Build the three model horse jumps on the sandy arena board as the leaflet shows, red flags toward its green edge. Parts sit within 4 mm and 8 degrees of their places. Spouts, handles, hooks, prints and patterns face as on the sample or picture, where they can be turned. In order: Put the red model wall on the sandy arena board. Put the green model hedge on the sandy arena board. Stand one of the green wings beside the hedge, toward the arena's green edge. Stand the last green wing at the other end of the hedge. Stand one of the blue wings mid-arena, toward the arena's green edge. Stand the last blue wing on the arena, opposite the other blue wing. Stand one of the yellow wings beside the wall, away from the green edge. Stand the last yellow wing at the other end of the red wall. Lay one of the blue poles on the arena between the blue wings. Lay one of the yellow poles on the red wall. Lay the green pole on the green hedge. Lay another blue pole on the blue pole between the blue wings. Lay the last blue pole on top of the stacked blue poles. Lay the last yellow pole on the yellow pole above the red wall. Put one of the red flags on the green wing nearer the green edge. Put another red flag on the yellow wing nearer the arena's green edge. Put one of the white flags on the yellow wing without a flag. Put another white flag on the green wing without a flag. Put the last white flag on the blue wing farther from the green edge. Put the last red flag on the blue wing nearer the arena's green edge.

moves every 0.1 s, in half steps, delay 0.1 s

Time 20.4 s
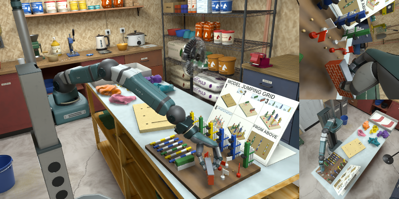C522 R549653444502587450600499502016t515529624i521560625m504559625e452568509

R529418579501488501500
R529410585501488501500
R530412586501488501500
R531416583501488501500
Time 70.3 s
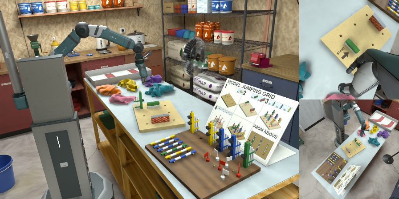C522 R480629658485580557530559425018t515523624i515570625m507543574e394536638

R511498553493426469500
R509498554490426468500
R508498556487428468500
R506498557484428465500
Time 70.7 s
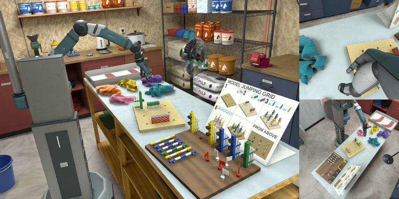C522 R482628668476587542577544453018t515523624i515570625m507543574e391533642

R505498555482430465500
R503498557480432464500
R504498551480438467500
R502498547480446469500
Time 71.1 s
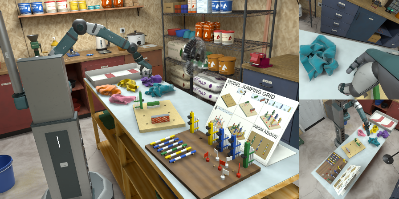C522 R483628679483597519598518495018t515523624i515570625m507543574e388531646

R501500537483458475500
R499500528488470481500
R499500517493484490500
hold
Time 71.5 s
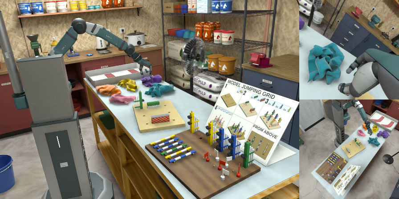C522 R484628686498600504596501526018t515523624i515570625m507543574e387531648

hold
hold
R500500500500500500500 B500500505
B500500518
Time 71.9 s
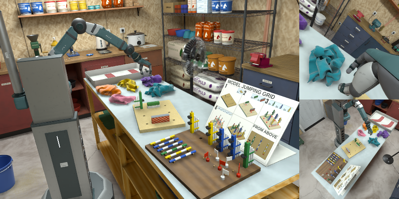C522 R484628687499600503596500529018t515523624i515570625m507543574e386531649

R499500501 B500500537
B500500552
R499500501 B500500559
B500500556
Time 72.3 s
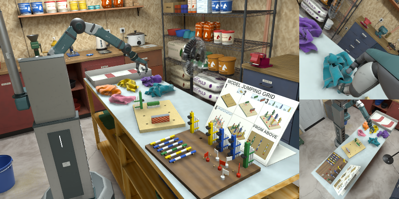C522 R475628703499600503592500540018t515523624i515570625m507543574e383531653

R500500500 B500500545
B500500527
hold
R501500499 B497500500
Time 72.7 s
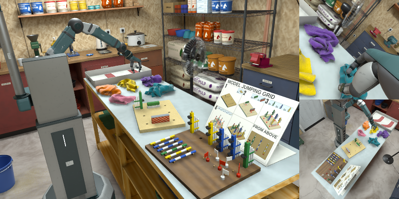C522 R464628719499600503587500550018t515523624i515570625m507543574e378531660

R501500499 B492500498
B487500499
B483500499
B479500499
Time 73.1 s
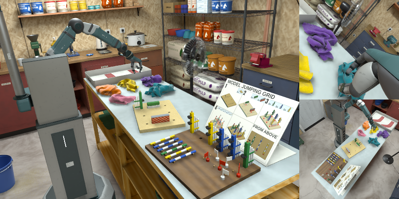C522 R466628715499600503587500549018t515523624i515570625m507543574e379531657

B474500500
B470500500
B466500500
B463500500
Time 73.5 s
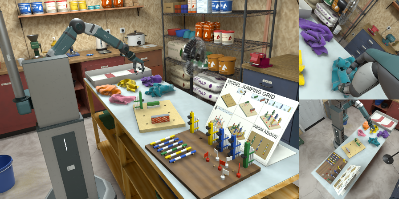C522 R471628705499600503587500549018t515523624i515570625m507543574e383531647

B459500500
B454500500
B451500499
B448500499
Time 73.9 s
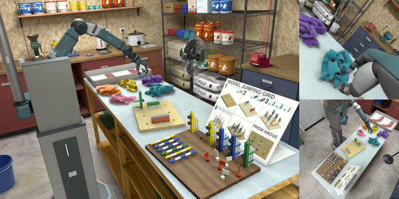C522 R479628688499600503587500549018t515523624i515570625m507543574e391531632

B444500500
B441500500
B438500500
B436500500
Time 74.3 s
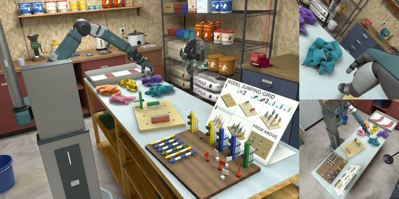C522 R488628670499600503587500549018t515523624i515570625m507543574e401531611

B433500500
B432500499
B429500499
B427500500
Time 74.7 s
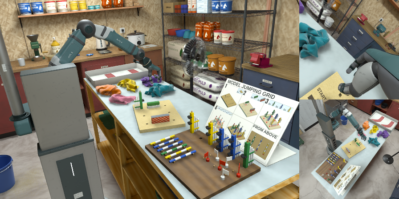C522 R502628641499600503587500549018t515523624i515570625m507543574e413531586

B426500500
B424500500
B423500499
B422500499
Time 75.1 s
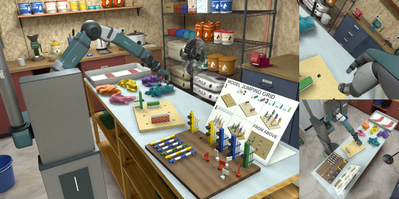C522 R516628613499600503587500549018t515523624i515570625m507543574e427531558

B423500499
B422500500
B422500500
B422500500
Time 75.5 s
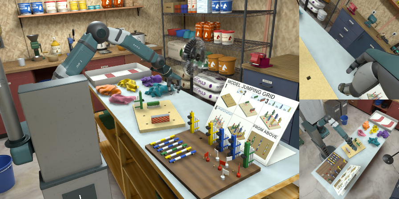C522 R530628583499600503587500549018t515523624i515570625m507543574e441531528

B422500500
B423500500
B425500499
B426500499
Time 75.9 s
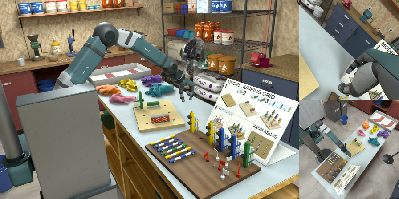C522 R542628557499600503587500549018t515523624i515570625m507543574e455531498

B427500500
B429500500
B431500500
B433500499
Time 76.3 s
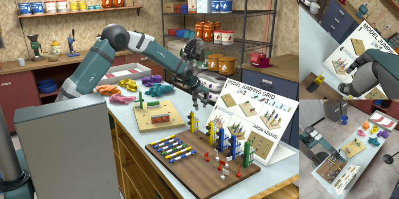C522 R556628529499600503587500549018t515523624i515570625m507543574e468531470

B435500500
B438500500
B442500500
B444500499
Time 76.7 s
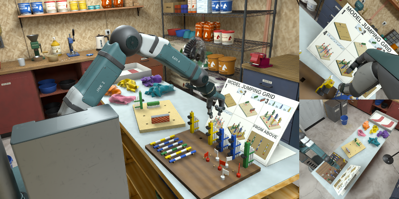C522 R569628501499600503587500549018t515523624i515570625m507543574e480531445

B448500499
B451500500
B455500500
B458500500
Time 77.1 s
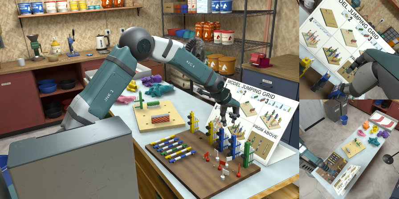C522 R578628481499600503587500549018t515523624i515570625m507543574e490531425

B462500500
B466500500
B470500500
B474500500
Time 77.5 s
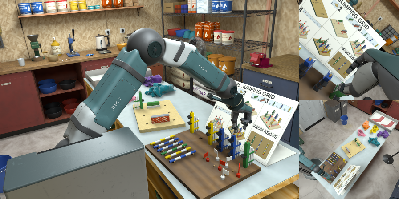C522 R585628467499600503587500549018t515523624i515570625m507543574e497531410

B479500500
B483500500
B487500500
B492500500
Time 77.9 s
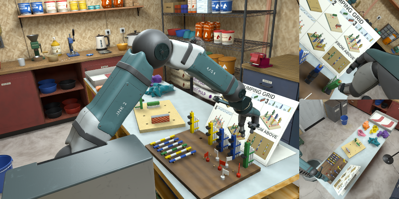C522 R589628459499600503587500549018t515523624i515570625m507543574e501531402

B496500500
hold
hold
hold
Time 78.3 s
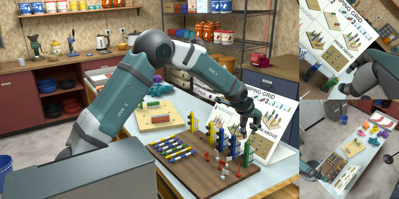C522 R590628458499600503587500549018t515523624i515570625m507543574e502531399

R500524506
R500546511
R500556511
R500546506500500500500
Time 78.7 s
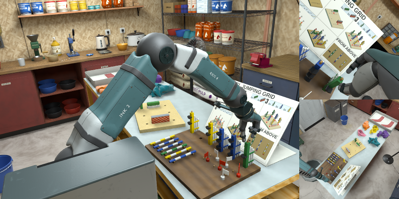C522 R589633459499600503587500549018t515523624i515570625m507543574e504533401

R499528501
hold
hold
Rt500504500i500495500
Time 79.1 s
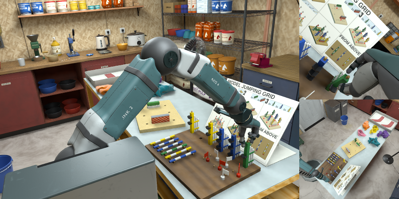C522 R589640459498600503587500549018t515523624i515570625m507543574e506536403

hold
Rt500504500i500495500
Rt500504500i500495500
Ri500495500
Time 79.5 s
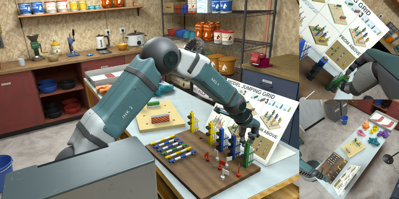C522 R589640459498600503587500549013t515527624i515566625m507543574e506536403

Rt500503500i500495500
Rt500503500i501494500
Rt500504500i501495500
Ri501494500
